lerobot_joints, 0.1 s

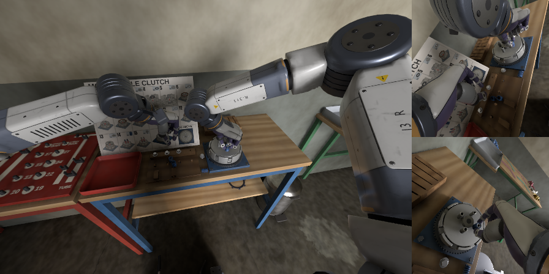R joints 121 19 -124 101 -77 100 -21, 504 -165 922, 1 -2 -100, 0 -100 2, 5, tips 15 33 124, 15 62 125, 7 45 63, -10 42 56, -22 41 51. L joints 96 38 -82 112 78 -68 36, 516 38 978, 0 0 -100, -74 67 0, 3, tips 15 -33 125, 16 -60 125, 7 -44 74, -10 -40 66, -22 -39 60. Torso joints 586. Base. Camera 133 -15 1306, 75 -13 -65, -18 -98 0
{"right_j1.pos": 120.8, "right_j2.pos": 19.0, "right_j3.pos": -124.0, "right_j4.pos": 101.0, "right_j5.pos": -77.4, "right_j6.pos": 99.8, "right_j7.pos": -20.7, "right_grip.pos": 5, "right_thumb_x.pos": 15.0, "right_thumb_y.pos": 33.4, "right_thumb_z.pos": 124.2, "right_index_x.pos": 15.4, "right_index_y.pos": 61.7, "right_index_z.pos": 125.2, "right_middle_x.pos": 6.9, "right_middle_y.pos": 45.2, "right_middle_z.pos": 62.6, "right_ring_x.pos": -10.4, "right_ring_y.pos": 41.9, "right_ring_z.pos": 56.0, "right_little_x.pos": -21.8, "right_little_y.pos": 41.4, "right_little_z.pos": 50.9, "left_j1.pos": 96.4, "left_j2.pos": 38.0, "left_j3.pos": -82.3, "left_j4.pos": 112.2, "left_j5.pos": 78.1, "left_j6.pos": -67.9, "left_j7.pos": 35.7, "left_grip.pos": 4, "left_thumb_x.pos": 14.6, "left_thumb_y.pos": -33.4, "left_thumb_z.pos": 124.7, "left_index_x.pos": 15.7, "left_index_y.pos": -59.9, "left_index_z.pos": 125.5, "left_middle_x.pos": 6.7, "left_middle_y.pos": -43.8, "left_middle_z.pos": 74.4, "left_ring_x.pos": -9.9, "left_ring_y.pos": -39.8, "left_ring_z.pos": 65.5, "left_little_x.pos": -21.6, "left_little_y.pos": -39.0, "left_little_z.pos": 59.7, "t1.pos": 586.2, "forward.pos": 0.0, "left.pos": 0.0, "turn_left.pos": 0.0}

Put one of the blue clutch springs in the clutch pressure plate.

{"right_j1.pos": 120.8, "right_j2.pos": 19.0, "right_j3.pos": -124.0, "right_j4.pos": 101.0, "right_j5.pos": -77.3, "right_j6.pos": 99.8, "right_j7.pos": -20.7, "right_grip.pos": 10, "right_thumb_x.pos": 15.0, "right_thumb_y.pos": 29.4, "right_thumb_z.pos": 124.2, "right_index_x.pos": 15.4, "right_index_y.pos": 65.7, "right_index_z.pos": 125.2, "right_middle_x.pos": 6.9, "right_middle_y.pos": 45.3, "right_middle_z.pos": 62.5, "right_ring_x.pos": -10.6, "right_ring_y.pos": 42.2, "right_ring_z.pos": 55.7, "right_little_x.pos": -21.2, "right_little_y.pos": 40.6, "right_little_z.pos": 51.4, "left_j1.pos": 96.4, "left_j2.pos": 38.0, "left_j3.pos": -82.3, "left_j4.pos": 112.2, "left_j5.pos": 78.1, "left_j6.pos": -67.9, "left_j7.pos": 35.7, "left_grip.pos": 4, "left_thumb_x.pos": 14.7, "left_thumb_y.pos": -33.3, "left_thumb_z.pos": 124.7, "left_index_x.pos": 15.6, "left_index_y.pos": -60.2, "left_index_z.pos": 125.5, "left_middle_x.pos": 6.6, "left_middle_y.pos": -43.7, "left_middle_z.pos": 74.5, "left_ring_x.pos": -9.9, "left_ring_y.pos": -39.8, "left_ring_z.pos": 65.9, "left_little_x.pos": -21.2, "left_little_y.pos": -39.1, "left_little_z.pos": 59.5, "t1.pos": 586.2, "forward.pos": 0.0, "left.pos": 0.0, "turn_left.pos": 0.0}
